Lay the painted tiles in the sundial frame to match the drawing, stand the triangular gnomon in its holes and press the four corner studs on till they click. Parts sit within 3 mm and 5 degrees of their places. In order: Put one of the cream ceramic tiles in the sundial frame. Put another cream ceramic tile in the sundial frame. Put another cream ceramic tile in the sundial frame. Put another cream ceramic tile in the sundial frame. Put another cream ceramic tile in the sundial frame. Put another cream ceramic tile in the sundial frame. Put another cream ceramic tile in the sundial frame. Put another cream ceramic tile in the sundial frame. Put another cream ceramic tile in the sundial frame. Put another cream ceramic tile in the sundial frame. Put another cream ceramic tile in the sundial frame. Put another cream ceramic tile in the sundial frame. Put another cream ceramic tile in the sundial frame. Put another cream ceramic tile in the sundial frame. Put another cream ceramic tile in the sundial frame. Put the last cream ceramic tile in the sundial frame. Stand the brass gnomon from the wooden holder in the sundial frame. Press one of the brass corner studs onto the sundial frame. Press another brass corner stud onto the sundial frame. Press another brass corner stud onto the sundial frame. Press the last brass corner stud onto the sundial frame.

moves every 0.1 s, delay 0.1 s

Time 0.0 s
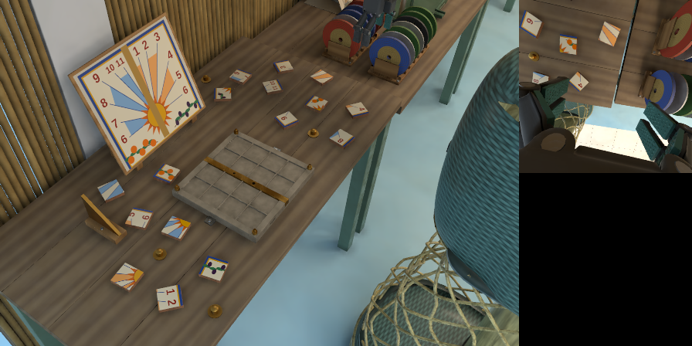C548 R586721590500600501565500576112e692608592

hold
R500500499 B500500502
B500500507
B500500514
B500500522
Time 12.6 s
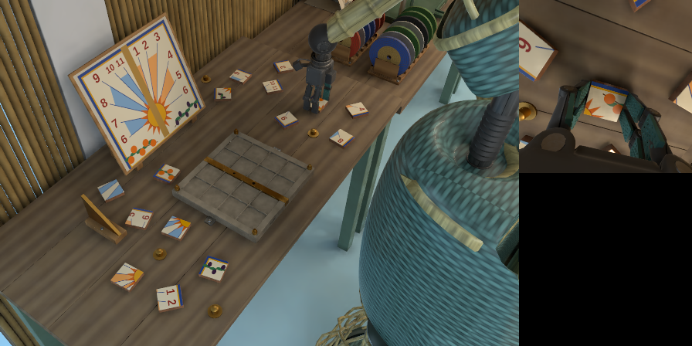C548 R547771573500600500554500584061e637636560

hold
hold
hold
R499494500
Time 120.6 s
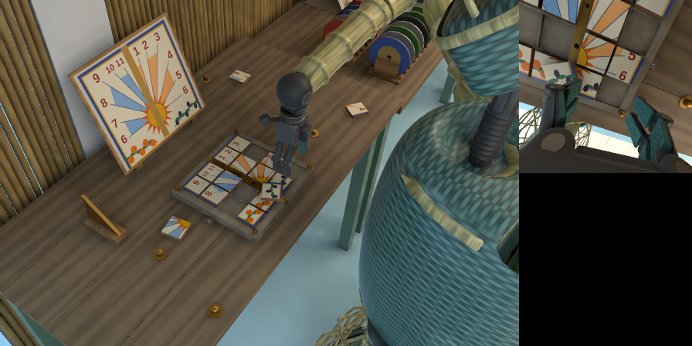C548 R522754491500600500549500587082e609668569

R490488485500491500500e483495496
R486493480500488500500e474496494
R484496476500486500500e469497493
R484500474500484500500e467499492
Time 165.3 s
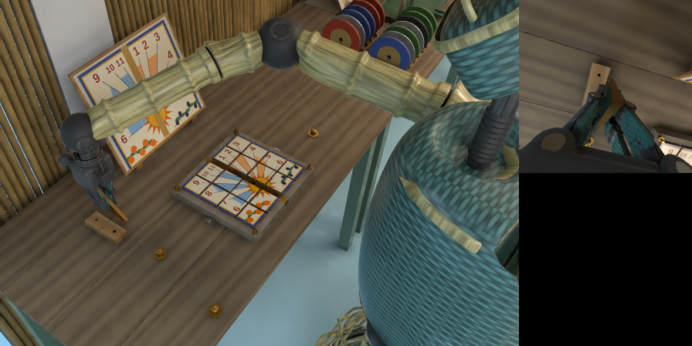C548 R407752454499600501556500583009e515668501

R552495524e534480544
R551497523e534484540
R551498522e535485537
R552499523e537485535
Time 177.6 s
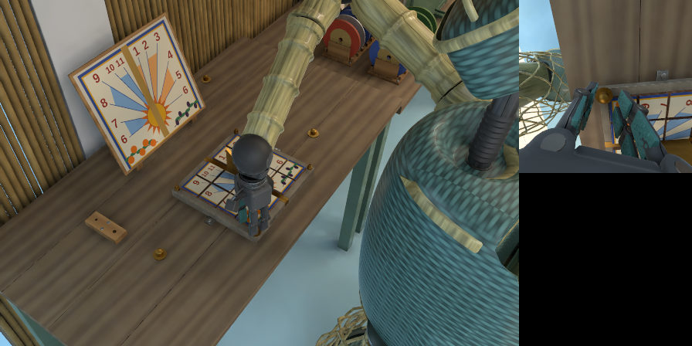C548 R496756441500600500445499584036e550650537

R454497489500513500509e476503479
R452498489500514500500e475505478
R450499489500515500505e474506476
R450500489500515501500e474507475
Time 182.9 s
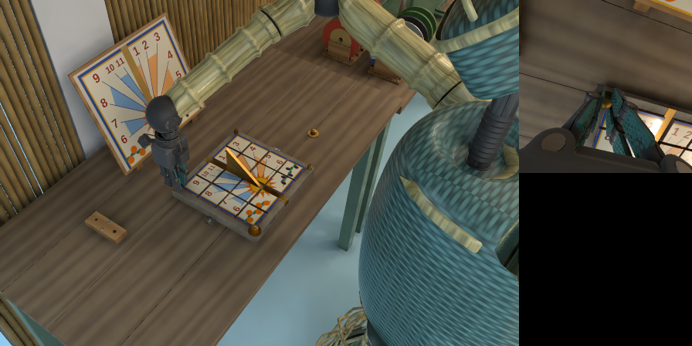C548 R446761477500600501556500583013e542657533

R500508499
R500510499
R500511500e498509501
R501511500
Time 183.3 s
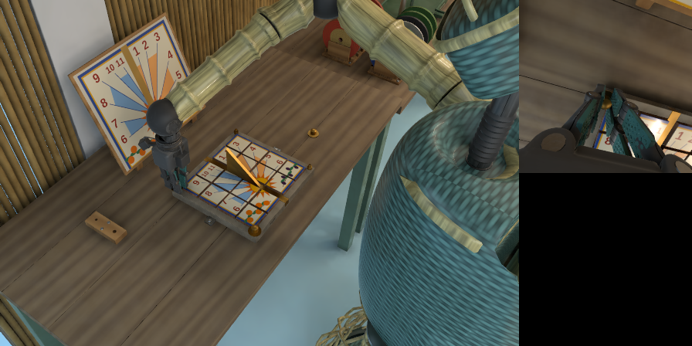C548 R445763477500600501556500583013e541658533

R501510500
R500504500
R500498500
R500496500
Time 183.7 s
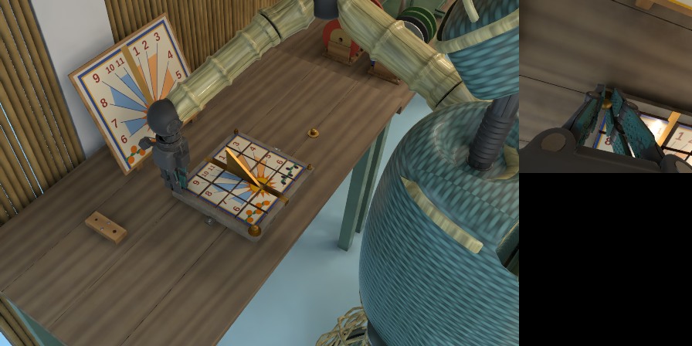C548 R445763477499600501556500583013e541658533

hold
hold
R500498500500500500510
R500499500500500500522
hold
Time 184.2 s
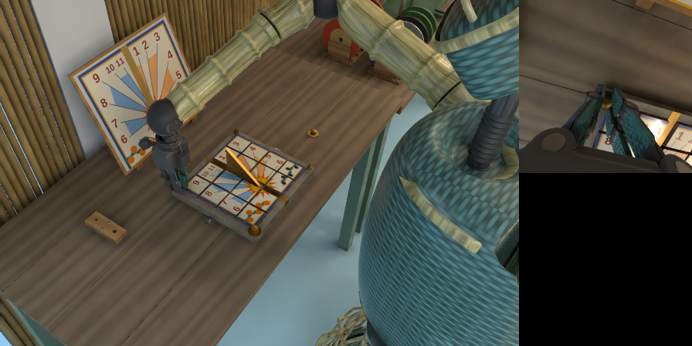C548 R445763477499600501556500583014e542658533

hold
hold
R501498499
R501488499e503497502
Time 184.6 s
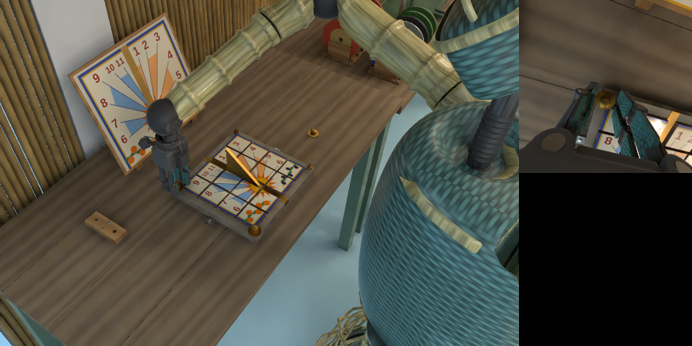C548 R445763477499600501556500583035e542658533

R501477502
R505478514500501500500
R511486527500503500505
R516493539499504499500e526498521
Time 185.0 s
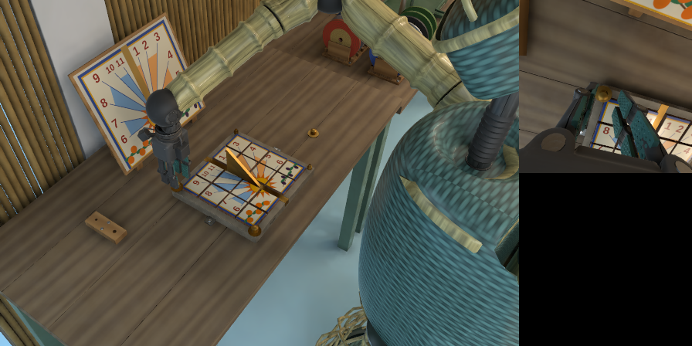C548 R446755479499600501556500583035e545654534

R519496547500504499510e530501524
R520499549500504500500e532501524
R520499549500504500505e532500522
R520499550500504500500e531501520
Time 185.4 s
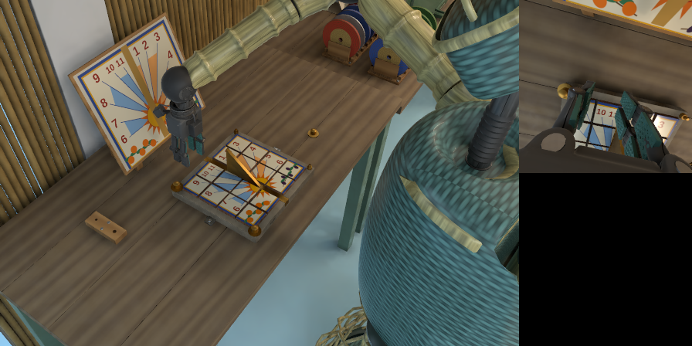C548 R454753499499600500561500579045e558653544

R520500550500504500505e531502519
R520500549500504499500e530502517
R520500549501504499500e530502516
R520500549501504500500e529503515
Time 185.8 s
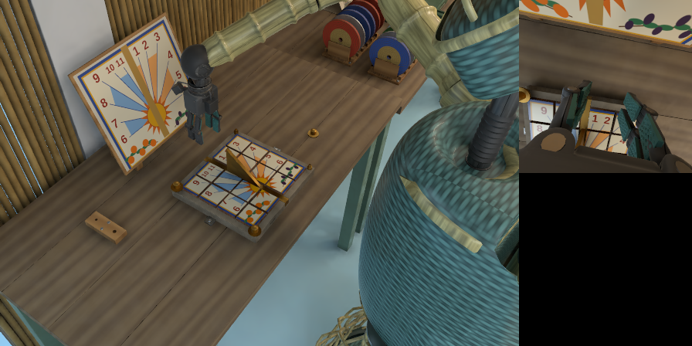C548 R463753521500600500566501575056e572654553

R520500549500504500500e529504514
R520500550500504500500e527504512
R520500549501504500500e526504511
R520500549501504500500e525505510
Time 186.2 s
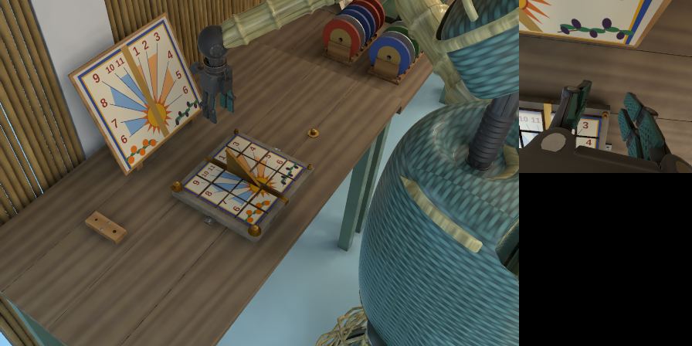C548 R472753543499600500570501571056e585656559

R519500550500504499500e522505508
R516500551500504499500e518507507
R511500551501504500500e513508506
R503500551501504500500e502509503
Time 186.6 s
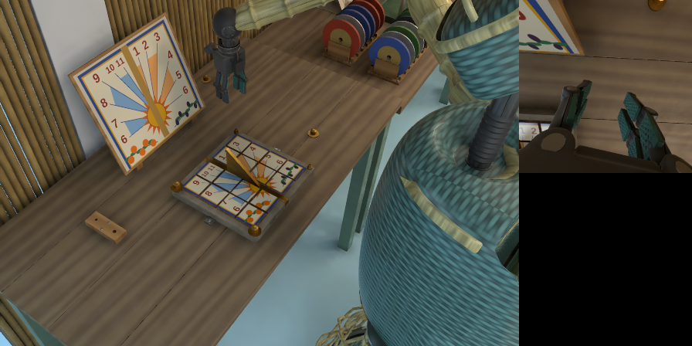C548 R480753565500600500574500567056e594659563

R493499551501503500500e490511500
R480500547501502500500e476513496
R470501542501502500500e463515492
R462503536e453520488
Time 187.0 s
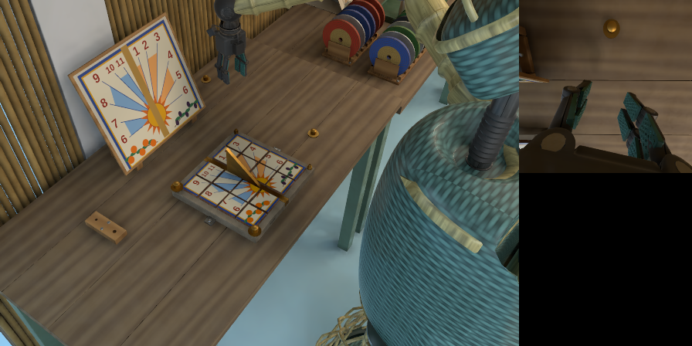C548 R477753587500600500577500563056e591664563

R457505530e448525484
R460513524
R467521520
R479523512
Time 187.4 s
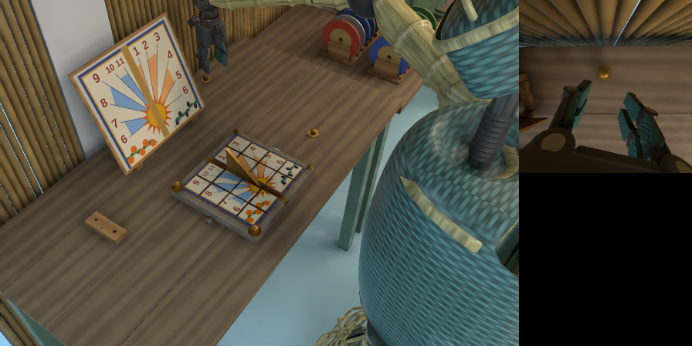C548 R461756602500600499578500562056e570674557

R489521505
R496512501
R499503499
hold
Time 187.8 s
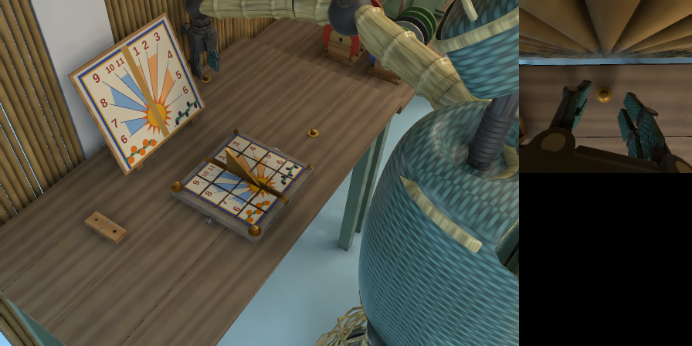C548 R455764606500600500578500562056e560682552

hold
hold
hold
R499502499500500500490
R499506498500500500480
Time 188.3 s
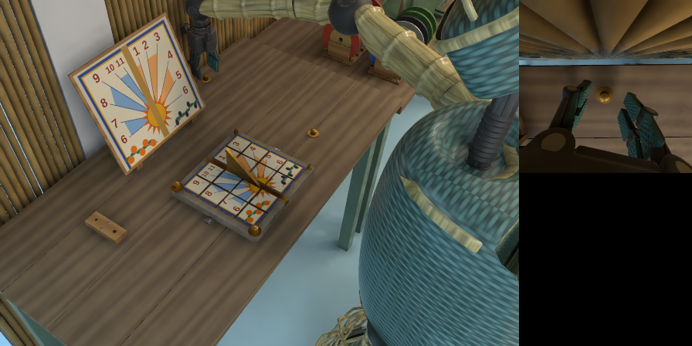C548 R455764605500600500578500562056e561682553

R499513498
R500517499500500500486
R500513499
R500505499
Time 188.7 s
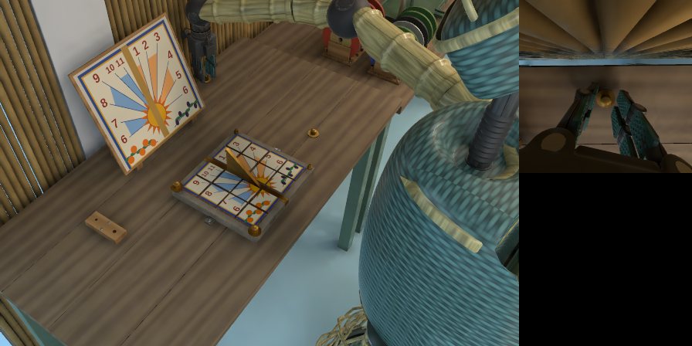C548 R454769605500600500578500562024e560685552

hold
R500500500500500500478
hold
hold
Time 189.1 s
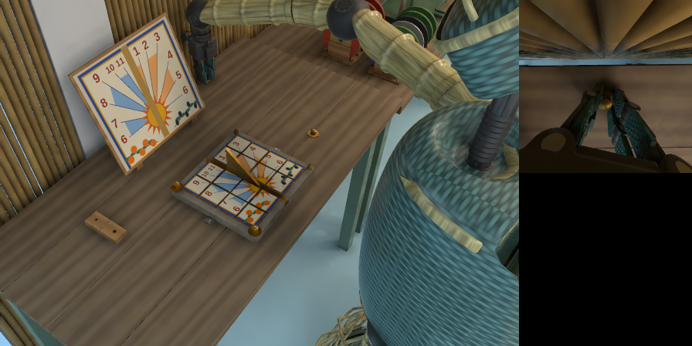C548 R455771605500600500578500562014e559685552

hold
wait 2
R500494499
R500487498e503494502
R502476495e509486504
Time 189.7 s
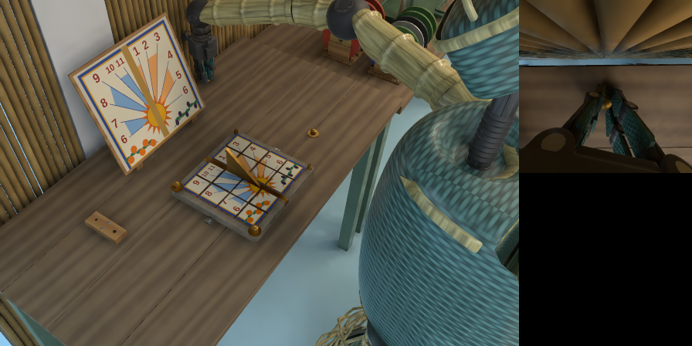C548 R454770605500600500578500562013e560685552

R505470489500501500500e514479507
R510469475500503500500e524471511
R514474462499505500500
R518482455499505500500
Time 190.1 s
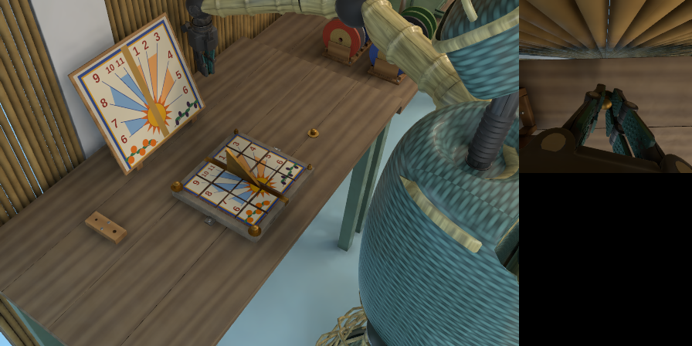C548 R457759599499600501579500561013e567676555

R519490451499505499500e529475508
R520496450499506499500e526480507
R520499450498506499500e523482505
R520499450498506500500e519482503
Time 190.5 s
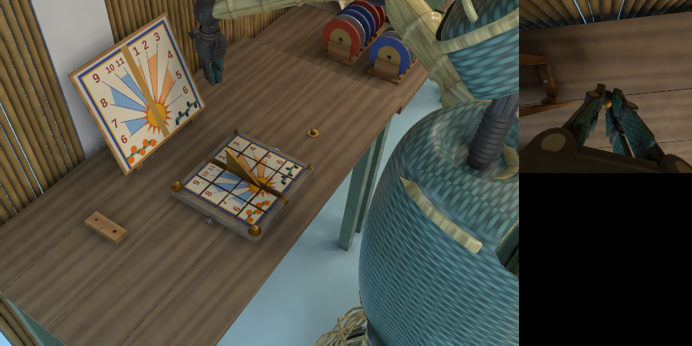C548 R465753579499600502584500554013e580663559

R520500449499506500500e517485502
R519499449499506499500e514486501
R519500450499506499500e511487500
R519502451499506499500e509487499
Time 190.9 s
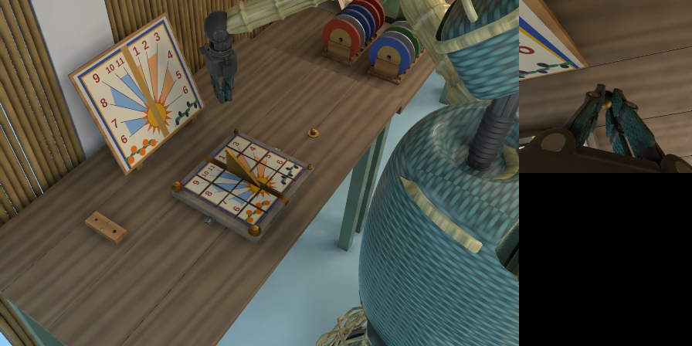C548 R474753557499600501589500546013e588656560

R519504452499506499500e506488498
R515505460499505500500e503492498
R512508470499504500500e501497499
R506510484
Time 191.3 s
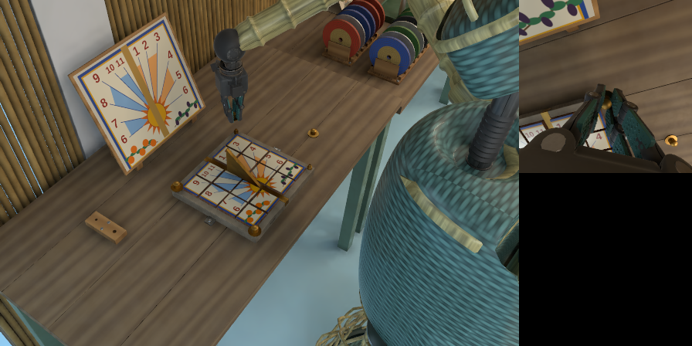C548 R482755537499600501592500538013e591650560

R502510495
R500506499
R499502500
hold
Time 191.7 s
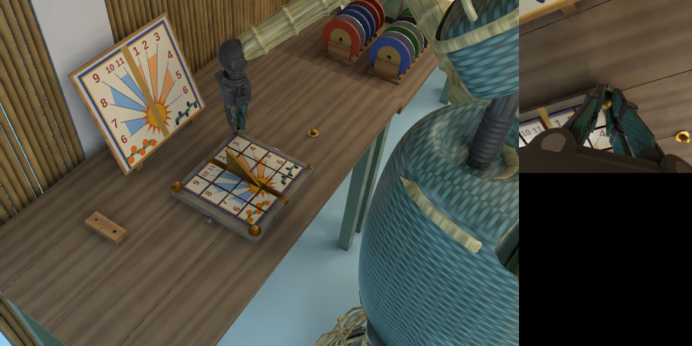C548 R484759533500600500593500537013e590651560

hold
R499502499
R499504499
R500505499
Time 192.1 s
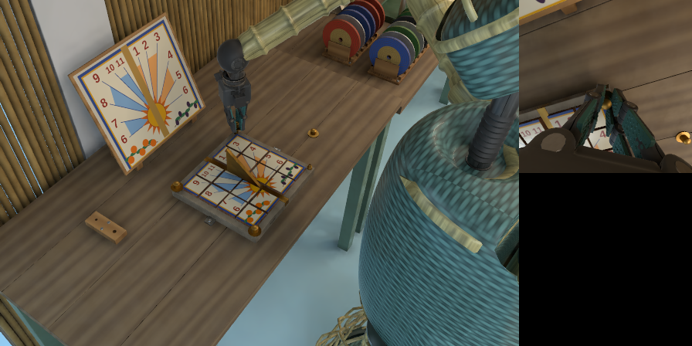C548 R483759533500600500593500537013e590651560

R500505500
R500507500
R500509500
R500510499e497507501
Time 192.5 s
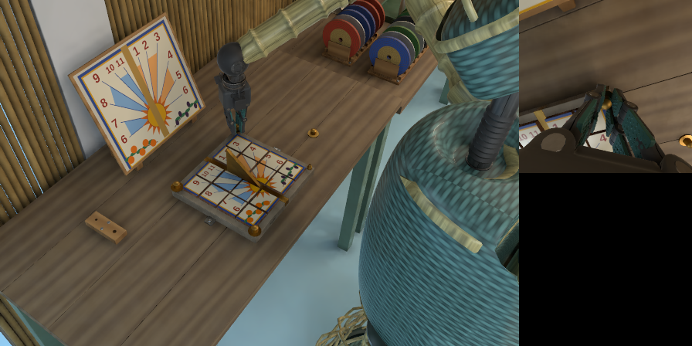C548 R483762533500600500593500537013e589652560

R500511499e497507501
R500511499500500500500e497507501
R500510499
R500503499
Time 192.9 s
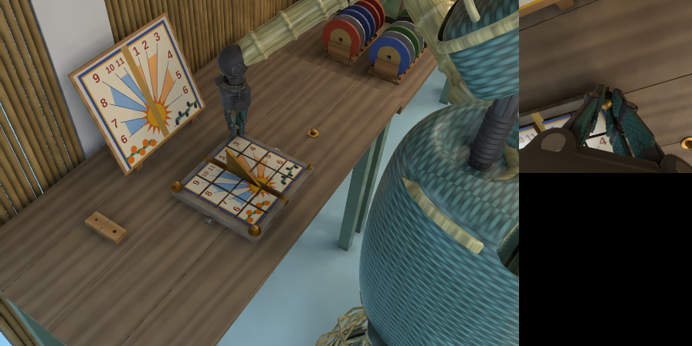C548 R483763533499600501593500537013e588653560

R500497499
R500496499
hold
hold
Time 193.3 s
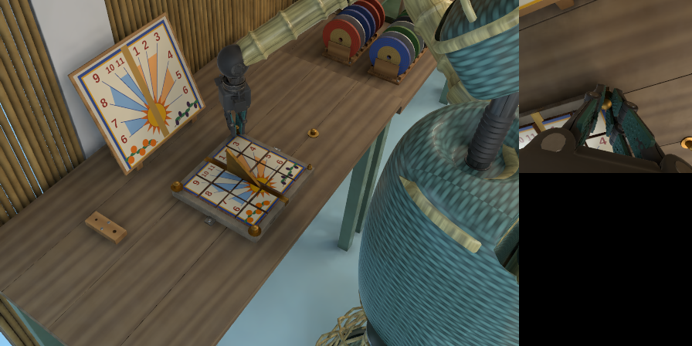C548 R483763533500600501593500537013e589652559

R500497499500500500510
R500499499500500500523
hold
R500501500
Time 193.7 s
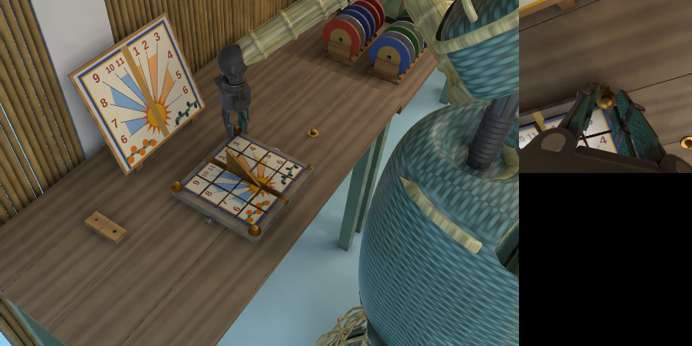C548 R483762533499600501593500537036e588652559

hold
R500499500
R500487499e503496500
R502477500e508491500
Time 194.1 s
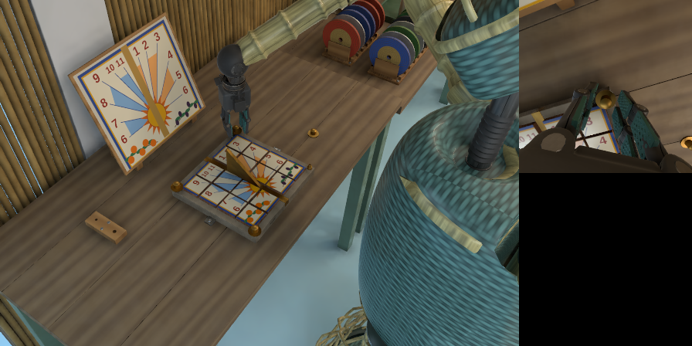C548 R483762533500600500593500537036e588652559

R513478501500502500500e518489502
R526486502500504500505e526490504
R538493504500505500500e536492506
R545495504500506499508e542493507
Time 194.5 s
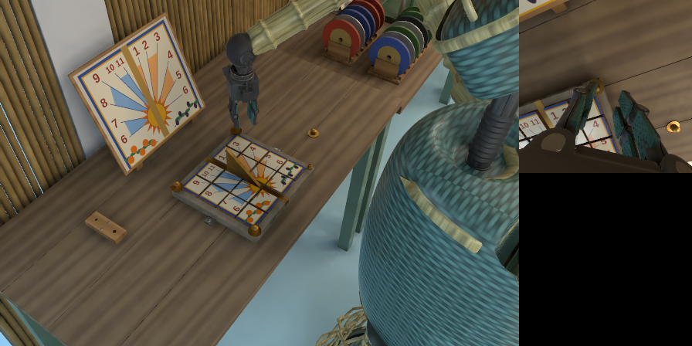C548 R491754534499600501594500533041e596648560

R550498504500507499500e546495507
R549498504499508500505e549497506
R550500505499508499500e549499504
R550501505500507499504e549501503
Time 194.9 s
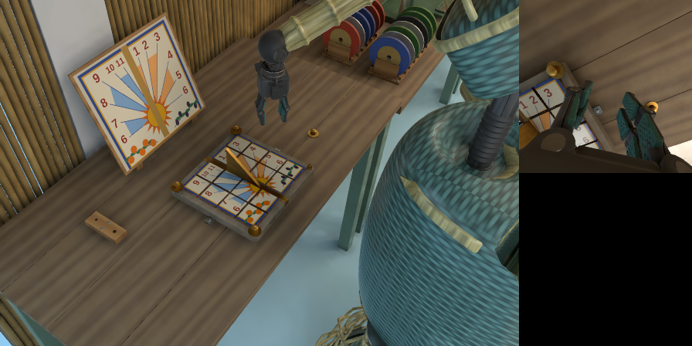C548 R513753536499600500597501522051e616646563

R549504504500507499500e549504502
R548508504500507499500e547508501
R542514504500506499500
R534519503500505499500
